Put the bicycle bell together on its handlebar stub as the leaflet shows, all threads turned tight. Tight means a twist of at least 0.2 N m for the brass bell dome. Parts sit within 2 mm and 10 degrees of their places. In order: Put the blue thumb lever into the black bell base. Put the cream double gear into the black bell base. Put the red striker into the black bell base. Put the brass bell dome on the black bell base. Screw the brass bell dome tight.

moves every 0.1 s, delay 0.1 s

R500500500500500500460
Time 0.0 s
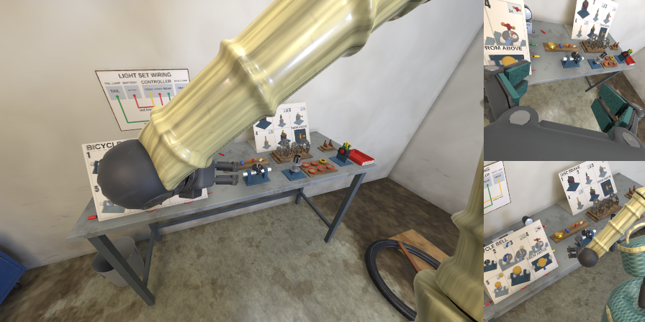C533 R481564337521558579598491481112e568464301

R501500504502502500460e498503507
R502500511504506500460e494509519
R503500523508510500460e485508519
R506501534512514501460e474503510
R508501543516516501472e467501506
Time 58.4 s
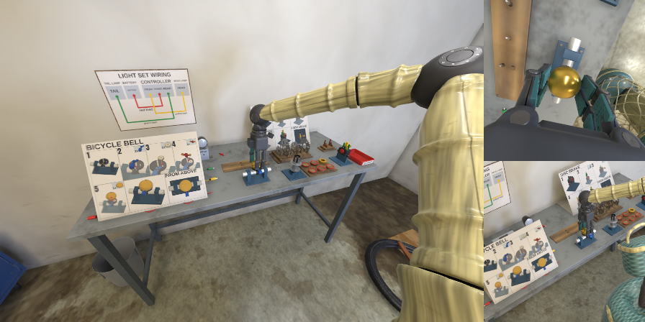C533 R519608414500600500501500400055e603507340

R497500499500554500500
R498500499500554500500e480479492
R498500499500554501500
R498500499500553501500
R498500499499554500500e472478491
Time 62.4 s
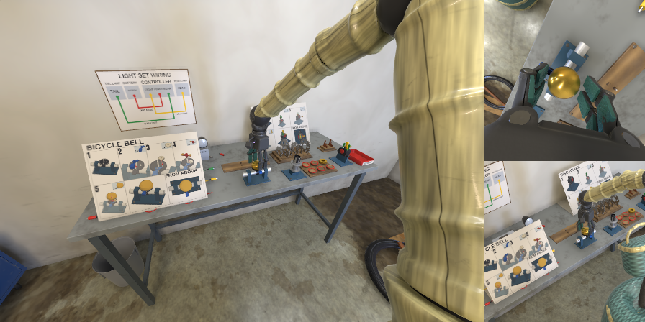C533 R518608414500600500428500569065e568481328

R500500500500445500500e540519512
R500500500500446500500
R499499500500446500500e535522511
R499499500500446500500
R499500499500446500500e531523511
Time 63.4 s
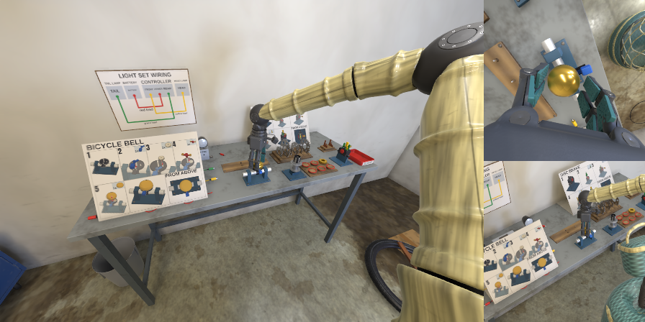C533 R519608414500600500475500403065e601504339

R499500500501446500500
R500500499501446500500e516521507
R499500499500447500500
R499500500500448500500e512520507
R499500500500448500500
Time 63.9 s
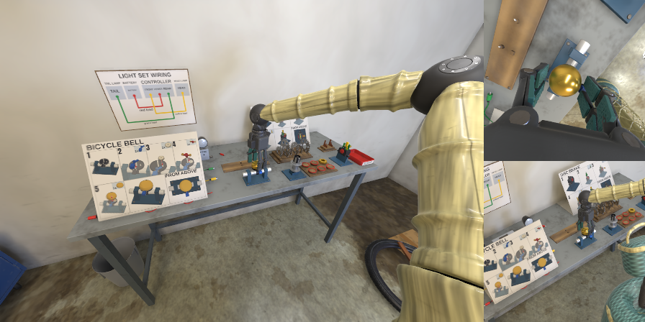C533 R518608414500600500576500435065e609516343

R500500500500449500500
R500501499500459500500e507513504
R499501500501474500500
R500501500500487500500
hold
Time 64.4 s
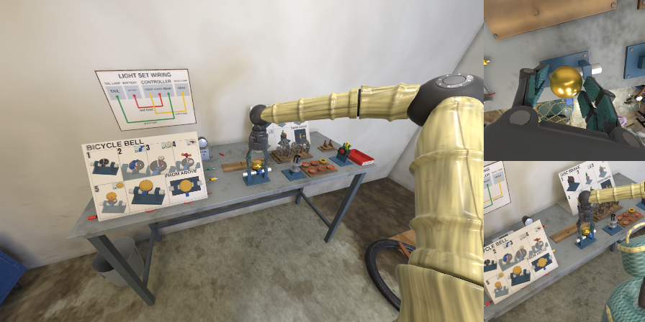C533 R519609414500600500599500485065e612522344

R499500499500499500500
hold
R500499500500501500485
R500499500500505500500
R499500499500511500500
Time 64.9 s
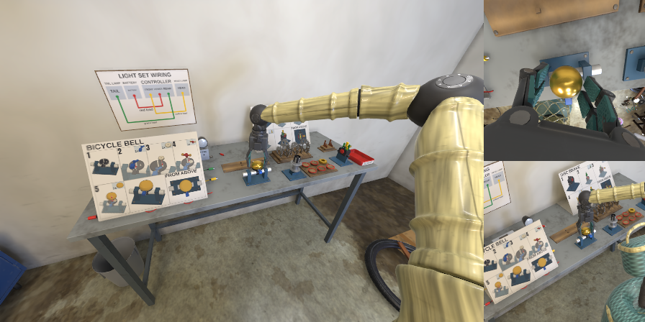C533 R519609414500600500598500482056e612521344

R497500499500521500500e497495499
R497500499500533500500
R497500499500543500494e493488496
R497500499500549501500
R497500499500552501500
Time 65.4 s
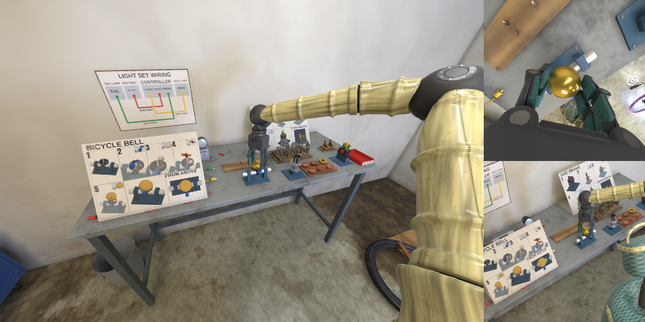C533 R519608414500600500567500426055e608515343

R497500499500553500500e488482495
R497500499500553500500
R498500499500553501500
R498500499500553501500e484480493
R498500499499553500500
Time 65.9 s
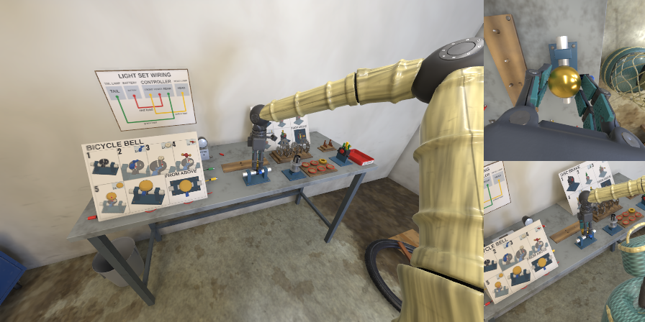C533 R519609414500600500475500403055e601505339

R498500499499553500500e480480493
R498500498500553500500
R498500498500553501500e476479491
R498500498500553501500
R498500498499553500500e472479492
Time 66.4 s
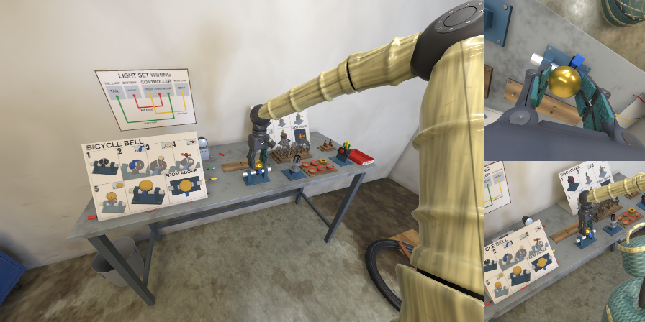C533 R519608414500600501402500478055e588493334

R498500498499554500500
R498500498499553501500
R498500499500553500500e466483490
R498500499500553500500
R498500499500553500500
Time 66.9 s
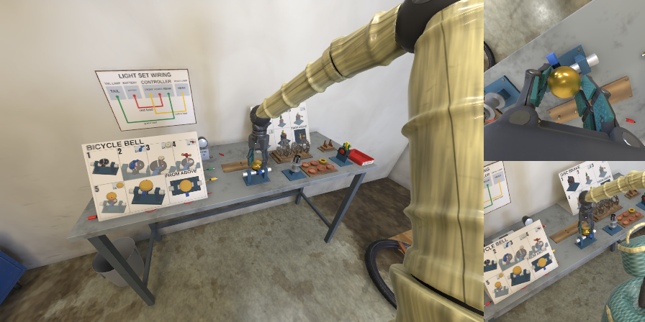C533 R519608414500600500422500563055e571483329

R498500499500553500500e460486490
R498500499500553500500
R499500499500553500500
R499500499500552500500e458492490
R499500499500542500500
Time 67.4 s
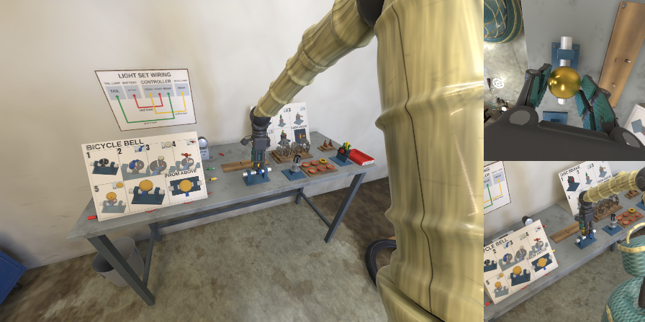C533 R519608414500600500518500598055e549477323

R499500499500531500500
R499500499500526500500
R499500499500524500500
R499500499500524500500
R499500499500524500500e483500497
